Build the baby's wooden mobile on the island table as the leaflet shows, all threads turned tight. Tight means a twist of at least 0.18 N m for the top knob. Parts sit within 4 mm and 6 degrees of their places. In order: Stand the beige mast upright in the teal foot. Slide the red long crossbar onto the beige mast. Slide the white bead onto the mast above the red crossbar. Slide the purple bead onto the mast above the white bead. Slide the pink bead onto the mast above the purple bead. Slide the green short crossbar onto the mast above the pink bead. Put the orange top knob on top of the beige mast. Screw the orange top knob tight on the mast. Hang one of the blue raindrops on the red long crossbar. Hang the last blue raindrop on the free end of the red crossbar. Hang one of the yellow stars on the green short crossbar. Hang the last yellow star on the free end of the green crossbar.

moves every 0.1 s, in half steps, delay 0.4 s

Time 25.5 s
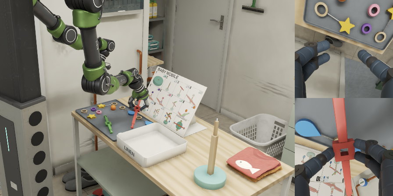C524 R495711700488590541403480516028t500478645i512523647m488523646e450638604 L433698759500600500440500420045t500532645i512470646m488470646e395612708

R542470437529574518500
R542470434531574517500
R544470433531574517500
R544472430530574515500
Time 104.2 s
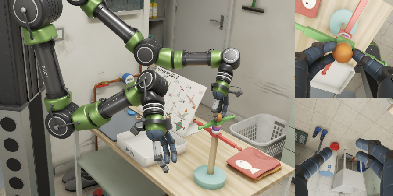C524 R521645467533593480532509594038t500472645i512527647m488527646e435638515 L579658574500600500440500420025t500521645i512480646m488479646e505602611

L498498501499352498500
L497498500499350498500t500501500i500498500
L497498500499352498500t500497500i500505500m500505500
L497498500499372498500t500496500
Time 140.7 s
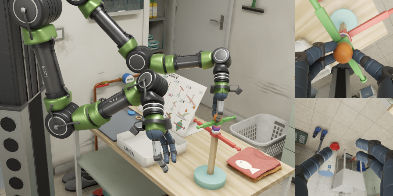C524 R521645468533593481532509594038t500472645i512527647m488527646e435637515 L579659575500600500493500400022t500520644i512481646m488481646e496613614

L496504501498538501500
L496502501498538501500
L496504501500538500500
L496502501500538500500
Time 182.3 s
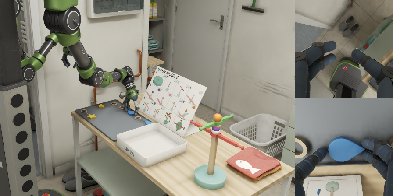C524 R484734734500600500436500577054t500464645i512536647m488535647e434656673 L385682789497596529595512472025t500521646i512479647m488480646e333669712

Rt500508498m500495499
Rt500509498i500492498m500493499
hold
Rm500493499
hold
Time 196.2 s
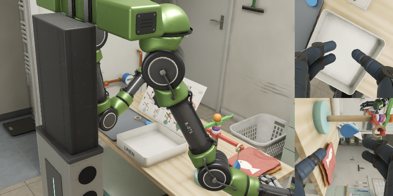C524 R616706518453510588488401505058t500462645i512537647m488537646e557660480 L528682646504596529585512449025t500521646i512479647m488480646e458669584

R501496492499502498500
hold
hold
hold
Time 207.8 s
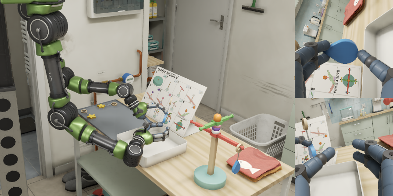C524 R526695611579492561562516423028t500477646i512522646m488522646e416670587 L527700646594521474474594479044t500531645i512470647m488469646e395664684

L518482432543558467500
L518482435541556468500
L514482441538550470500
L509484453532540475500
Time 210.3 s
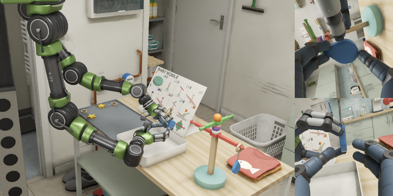C524 R528695612579493561562516423028t500477646i512522646m488522646e417669587 L534693620562516423521591536044t500531645i512470647m488469646e413655679

R517496515
hold
R498498504
Rt500504500i500497500m500497500
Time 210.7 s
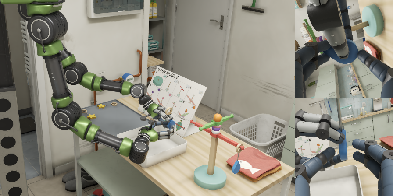C524 R533694616579493561562516423028t500477646i512522646m488522646e421669587 L534693620562516423521591535044t500531645i512470647m488469646e413655679

Rt500505500i500496500m500496500
Rt500505500i500496500m500496500
Rt500505500i500496500m500496500
Rt500505500i500496500m500496500
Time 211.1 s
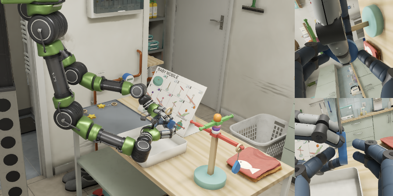C524 R534694617579493561562516423027t500477646i512522646m488522646e422669587 L534693620562516423521591535044t500531645i512470647m488469646e412655679

Rt500505500i500496500m500496500
Rt500505500i500496500m500496500
Rt500501500i500496500m500496500
Rt500499499i500496500m500496500
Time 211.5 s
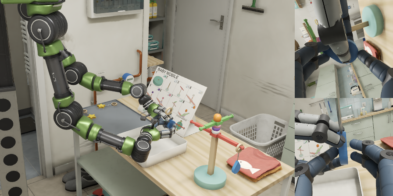C524 R534694617579493561562516423016t500483646i512517646m488517646e422669587 L534693620562516423521591535044t500531645i512470647m488469646e412655679

Rt500502499i500500499m500500499
Rt500507498i500499499m500499499
Rt500510497i500497499m500497499
Rt500510496i500494498m500494498
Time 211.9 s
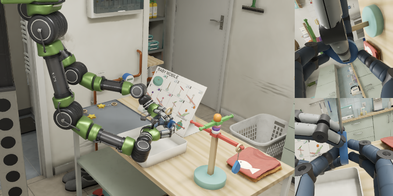C524 R534694617579493561562516423010t500486646i512513647m488513647e422669587 L534693620562516423521591535044t500531645i512470647m488469646e413655679

hold
hold
Rt500508497 Lt500496499i500504499m500504499
Lt500501500i500501500m500500501
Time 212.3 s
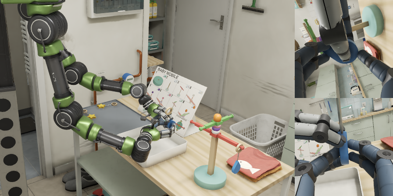C524 R534694617579493561562516423008t500488645i512513646m488513646e422669587 L534693620562516423521591535044t500531645i512470647m488469646e413655679

Lt500502500i500498500m500498500
Lt500502500i500497500m500497500
Lt500503500i500496500m500496500
Lt500505500i500494500m500494500
Li500494500
Li500497500m500498500
hold
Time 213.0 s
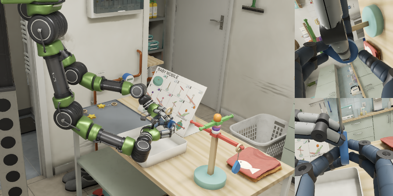C524 R534694617579493561562516423008t500488645i512513646m488513646e422669587 L534693620562516423521591536049t500533645i512467647m488467647e412655679

hold
L490496510t500501501
L477492526
R505500496495498504500 L467488546t500501500
R516506488488498507500 L464484561503500500500
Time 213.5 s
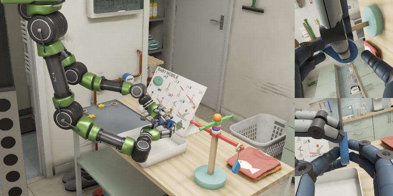C524 R534694617579493561562516423008t500488645i512513646m488513646e422669587 L534693620562516423521591535058t500538645i512462647m488462647e412655679

R534516476477496513500 L492478575512498506500
R553528467466494519500 L540472580526496510500
R565536457457494523500 L588464586538494516500
R571538452456494524500 L615462588544492521500
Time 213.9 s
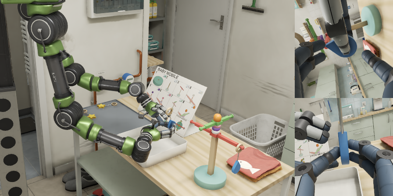C524 R535694617578495562562515423008t500488645i512513646m488513646e422669587 L530692625562516423521591536059t500539646i512462647m488462647e409657681

R563530454460496521500 L619462587547490521500
R546518461474496515500 L610460582546490520500
R526506472 L588462571539490518500
R510498484494500502500 L562466556530492512500
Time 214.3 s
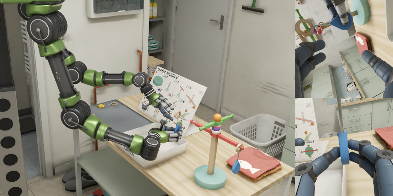C524 R544700611576515563563507423008t500488645i512513646m488513646e431667584 L538688639562531428514586549060t500539645i512462647m488462647e412656684

L536476536519494508500
L515488519511498504500
L503494508
hold
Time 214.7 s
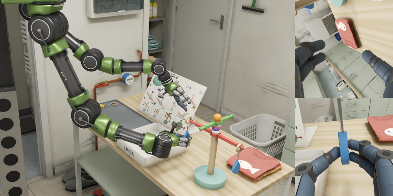C524 R552704604572531562565501424008t500488645i512513646m488513646e442663580 L556683653560555442502572570060t500539645i512462647m488462647e434637683

hold
hold
R500498497500504500500
R507500492498506501500
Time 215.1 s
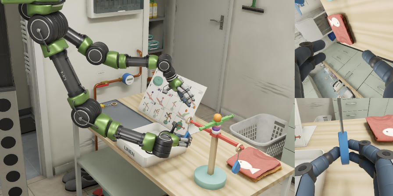C524 R552704604573531561564500423008t500488645i512513646m488513646e442662580 L560681656559560447499567574060t500539645i512462647m488462647e441628683

R513500485
R518498478
R519500475499502498500
R516504478
R509510485
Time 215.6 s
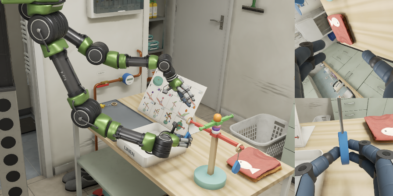C524 R553704603574532559563500422008t500488645i512513646m488513646e442662580 L560681656559560447499567574060t500539645i512462647m488462647e441628683

R504512492500500500500
hold
hold
hold
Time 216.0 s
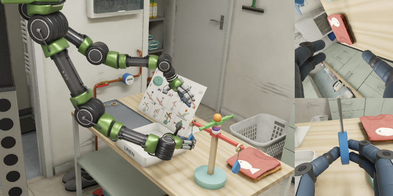C524 R556705599575532559562499421008t500488645i512513646m488513646e446660578 L560681656559560447499567574060t500539645i512462647m488462647e441628683

hold
Rt500504499i500497499m500496499
Rt500499500i500499500m500499500
Rt500499500i500502500m500502500
Rt500498500i500503500m500503500
Rt500497500i500504500m500504500
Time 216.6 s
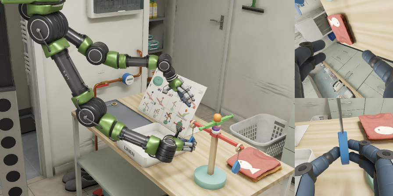C524 R557706598575532559562499422008t500488645i512513646m488513646e448659577 L560681656559560447499567574060t500539645i512462647m488462647e441628683

Rt500492500i500507500m500507500
Ri500505500m500505500
hold
hold
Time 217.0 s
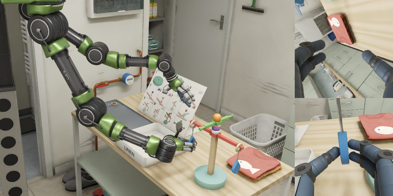C524 R557706598575532559562499422013t500485646i512516646m488516646e448659577 L560681656559560447499567574060t500539645i512462647m488462647e441628683

Rt500499500
R488494494
R474488483
R455482472
R440478468498500501500
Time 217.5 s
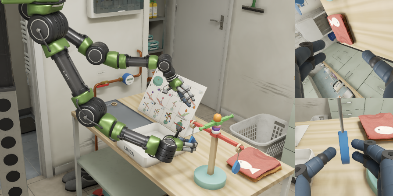C524 R557706598575532559562499422025t500479646i512521646m488521647e448659577 L560681656559560447499567574060t500539645i512462647m488462647e441628683

R424486491495502507500
R406500535491504515500
R393510581488508524500
R385512613486510531500
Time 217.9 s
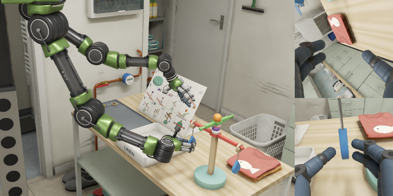C524 R554705596575532559562500421025t500478646i512521646m488521647e445661577 L560681656559560447499567574060t500539645i512462647m488462647e441628683

R386506627484512535500t500492500i500509500m500508500
R388502633484514538500t500491500m500509500
R389498635487514538500
R391496636488514540500
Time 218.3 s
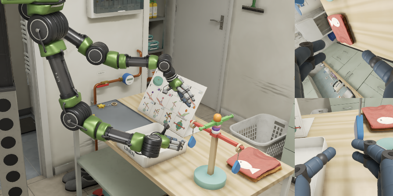C524 R539705599573540555560500420025t500478646i512521646m488521647e428667582 L560681656559560447499567574060t500539645i512462647m488462647e441628683

R392498635490514539500
R392502635490514539500
R388506633488514537500
R387510631488512537500
